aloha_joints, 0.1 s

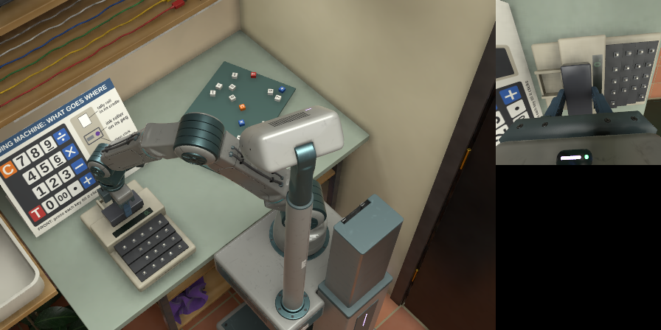R joints -56 32 -21 104 15 47 -63, 445 323 116, 0 0 -100, -100 -1 0, 49. Torso joints 541. Base. Camera -530 623 1674, 45 -35 -82, -65 -76 -3
[-0.976, 0.565, -0.365, 1.809, 0.265, 0.817, -1.098, 0.45, 0.541, 0.000, 0.000, 0.000]

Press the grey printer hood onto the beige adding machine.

[-0.971, 0.576, -0.359, 1.814, 0.269, 0.800, -1.102, 0.34, 0.541, 0.000, 0.000, 0.000]
